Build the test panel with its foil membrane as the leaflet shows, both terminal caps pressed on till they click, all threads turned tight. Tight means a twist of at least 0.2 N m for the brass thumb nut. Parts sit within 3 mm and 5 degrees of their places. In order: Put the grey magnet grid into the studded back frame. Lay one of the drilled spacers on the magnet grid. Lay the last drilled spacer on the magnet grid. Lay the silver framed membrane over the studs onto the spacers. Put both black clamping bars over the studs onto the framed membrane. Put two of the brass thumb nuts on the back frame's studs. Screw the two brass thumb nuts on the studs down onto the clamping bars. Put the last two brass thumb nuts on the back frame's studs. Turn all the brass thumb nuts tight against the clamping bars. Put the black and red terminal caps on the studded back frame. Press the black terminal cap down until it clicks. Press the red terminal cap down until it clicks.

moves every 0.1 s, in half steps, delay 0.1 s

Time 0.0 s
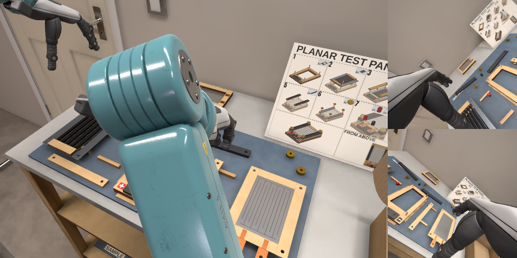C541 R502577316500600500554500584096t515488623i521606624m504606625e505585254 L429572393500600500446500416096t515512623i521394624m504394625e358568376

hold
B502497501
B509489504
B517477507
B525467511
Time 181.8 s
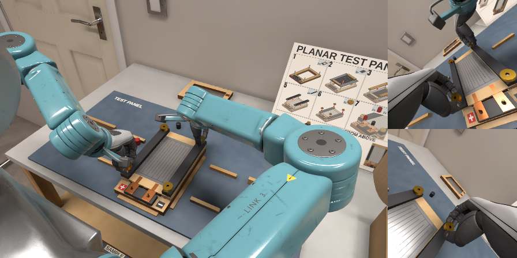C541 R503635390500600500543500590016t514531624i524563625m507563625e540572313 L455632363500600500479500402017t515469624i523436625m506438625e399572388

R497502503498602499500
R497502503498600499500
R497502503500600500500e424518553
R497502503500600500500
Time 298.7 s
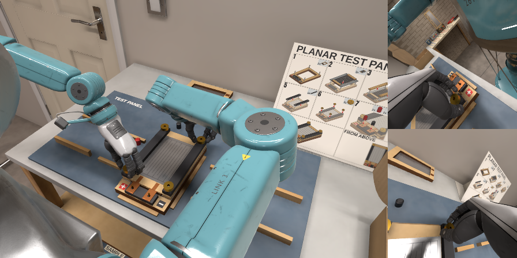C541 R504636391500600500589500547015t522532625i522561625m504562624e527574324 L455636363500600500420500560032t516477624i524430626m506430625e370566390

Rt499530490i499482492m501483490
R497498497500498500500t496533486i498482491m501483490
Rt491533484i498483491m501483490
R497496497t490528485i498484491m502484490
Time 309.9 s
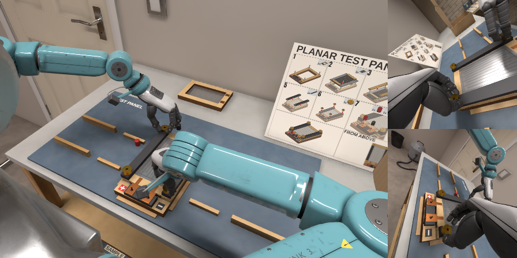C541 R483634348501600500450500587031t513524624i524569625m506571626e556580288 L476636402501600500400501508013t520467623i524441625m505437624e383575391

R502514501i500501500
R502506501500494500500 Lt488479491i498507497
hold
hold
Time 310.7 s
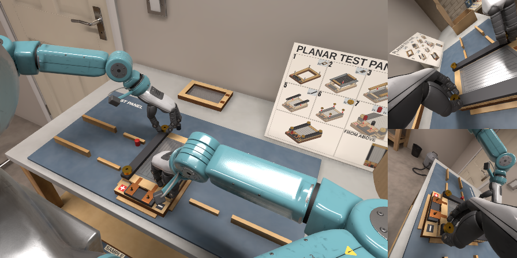C541 R483636348500600500443500582022t515528624i524565625m506564625e556581286 L476635402500600500400500499016t519468624i525440625m505436625e383573391

R500500500500514500500t502518495i499493498m499493497 L501480503500432500500t500501499i500498499m500498499e502452496
R500500500500524500500t503528489i498488496m499488494 L498492499499428502500t500502500i500498499m500497500e503486499
R500500500500536500500t503529488i498486495m499487494 L501504498500432500500t498507501i500492501m500494501e508516501
R499500502500554500500t504529488i498486495m500485494 L501516503501444498500t497507501i500492501m501496501
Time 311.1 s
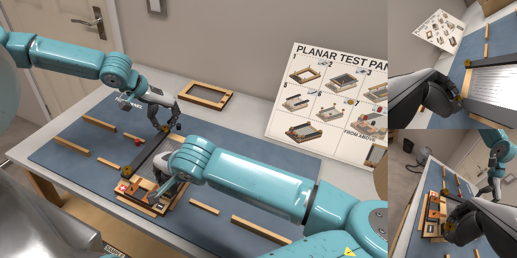C541 R483636348500600500456500590016t515532623i524563624m506564624e556582287 L476633403499600500412499452022t519471624i524436625m505433625e383569391

R501498503500566500500t503527490i498487496e484510537 L502520501501462498500
R501498503500570500500t504527489 L500514500500482500500t498503500i499497500m501499500
R502500501500558500500t507529488m498484493 L500506500t498501500
R502500501501532498500
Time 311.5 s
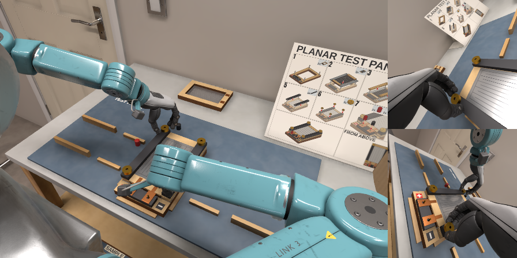C541 R483636348499600500500500600014t510533623i525561624m507563625e552585296 L476636403500600500422500438031t516476624i524430625m506430625e385571391

R504498502501512498500t511529488
hold
hold
R504500502498524499500t511528487i497487495 L501500503t500498500i500501500m500502500
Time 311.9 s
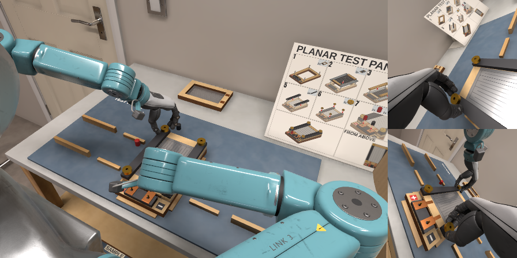C541 R483636348500600500505500600014t510533623i525561625m505562624e551586297 L476636403500600500422500438032t515477624i523430625m506430625e385571391

R504500502498544499500 Lt500492500i500507500m500508500
R504500502500536500500 L501500503500502500500t500494500i500506500m500505500
L500500500500506500500t501491498i500504499m500503499
Rt511528488i496487495 L500500500500518500500t502480494i499508498m499508497
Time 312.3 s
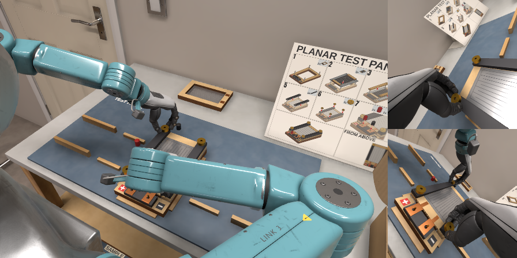C541 R483636348500600501525500597014t511533623i525561624m505562624e548588302 L476636403500600500420500439021t515471624i524435625m506435625e385571391

L500500500500534500500t503470488i498514495m499514494
L502500501500550500500t503470487i498514495m499514494
R504500502 L502500501500562500500t502470487i498515495m500514494
L502498501500568500500
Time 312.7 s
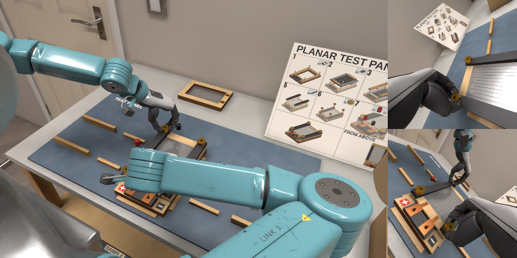C541 R483636348500600501525500597014t511533623i525561624m505562624e548588302 L476636403500600500405500468015t519467623i524437625m505438624e382572391

Rt512529488 L504498502498566499500t498471488
L502498501501544498500t496474489i498513495m500512495
L503498499501520498500t494473488i498514495
Lt492471487
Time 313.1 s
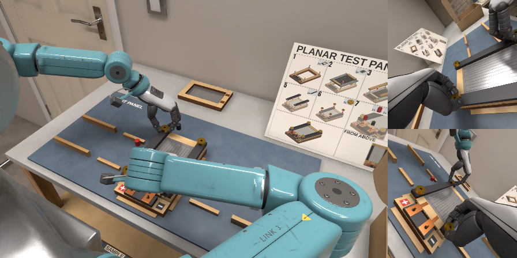C541 R483636348500600500525500597014t512533623i525561624m505562624e548588302 L476636403501600500400501499014t523467624i523437625m506439624e382576391

hold
Rt512529487i496486494 Lt491471487
R504500502498522499500t512530486i496485494m501485493e486498522 L502498501500500500500t495485495i499507498m500506498
R504500502498560499500t512531486e460496556 L502498501502498501500t501500500i500499500m500501500
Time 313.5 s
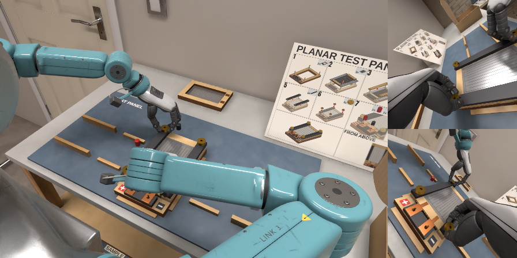C541 R483636348500600500530500595014t513533623i524561625m505563624e546588304 L476636403501600500400501499014t522467624i524438625m505439624e382576391

R504500502498566499500e453490560 L501492503502482501500t501501500m500499500
R503500499501540498500 L500482500500458500500t500501500i500498500m500498500
L499480497499436502500t499501500i500498500m500498500
L499490497499424502500t499502500i500497500m500497500e503490499
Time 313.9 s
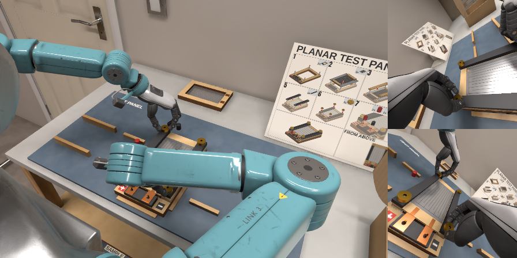C541 R483636348500600501557499582015t513532624i523563625m507562624e540587312 L476633403500600500402500479018t523469624i524436625m505437624e382573391

L500502500500422500500t496507500i500495500m500494500e515518500
L501514503501436498500t495506500m501494500
L504520502501456498500t494505500
L502514501501478498500
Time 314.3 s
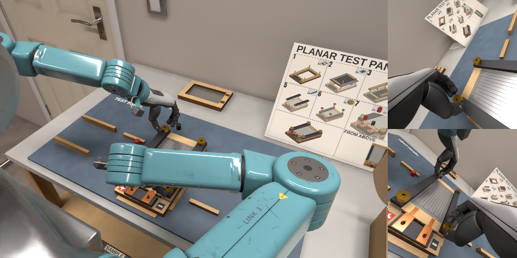C541 R483636348500600501557499582015t514532624i523563625m507562624e540586312 L476635403500600500425500434030t518475624i524431625m506431624e385574391

Rt511531486m499487494 L500506500m500499501
hold
Lt499500500
Rt511527489i498485494m499488494 Lm500501500
R499500502497500501500t505513496i499493498m499494498e502490501 L498500499t499494501i500505501m500507500
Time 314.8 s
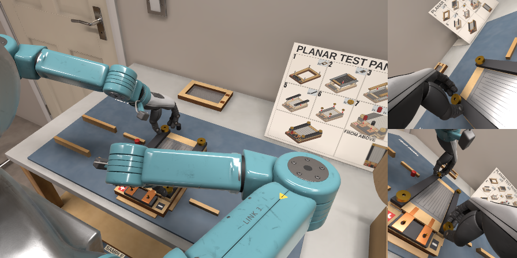C541 R483636348500600501557499582015t514532624i523563625m507562624e540586312 L476636403500600501427501431032t516477624i524430625m506430625e386574391

R499498502497496501500t500499500i500501500m500501500e504480500 L496500500t499489500i500510501m500511500
R500490500500478500500e517462486 Lt500495499i500502500m500503499
R502480501500454500500t500499500i500502500m501502500e536456463 L498500499499504502500t501483495i499508497m500508497
R502478501500436500500t500499500i500502500m500502500e548470442 L501500498499514502500t503473490i498513495m500512494
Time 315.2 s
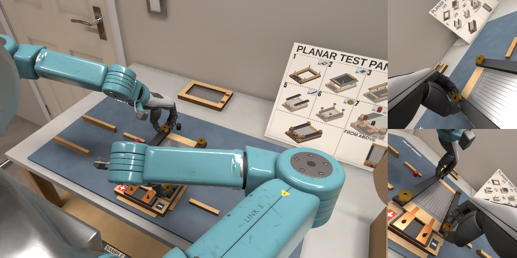C541 R483635348500600500551500586019t514530624i523565625m506563625e542582311 L476636403501600501427501431020t515471625i524435626m506437626e385574391

R500484500500430500500t500496500i500504500m500504500e550490432 L502500501500528500500t503469487i497517494m499515493
R500494500500422500500t501493500i500505500m500506500e549494424 L500498500500546500500
R502504501500412500500i500503500 L500500500500560500500t503470487m499514494
R502514501501422503500t501497500 L500498500500568500500
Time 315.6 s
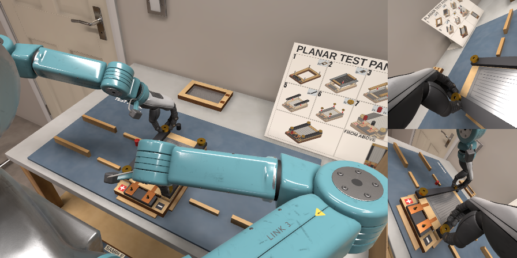C541 R483632348501600499496501600029t514525624i523569625m507568624e553578294 L475636403499600500413500452015t517467624i524436625m505439624e382574391

R502522501501442503500 L501498498498570499500t499471487i498517494
R502520501500468500500m500501501 L503498499499552497500
R501510498500488500500 L502498496501524498500
Ri501501500 Lt495471487m501510495
